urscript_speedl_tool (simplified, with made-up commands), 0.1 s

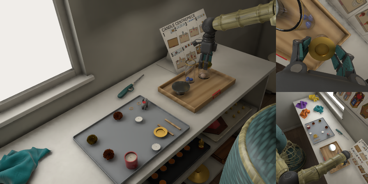R 326 780 1245, -4 100 2, 46 0 89, 75. Base. Camera 876, -5 61 79, 100 8 0

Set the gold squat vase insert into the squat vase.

speedl(in_tool([0.005, 0.002, 0.008, 0.04, -0.10, -0.08]), a=5)
rq_move(95)
set_base([0.000, 0.000, 0.00])
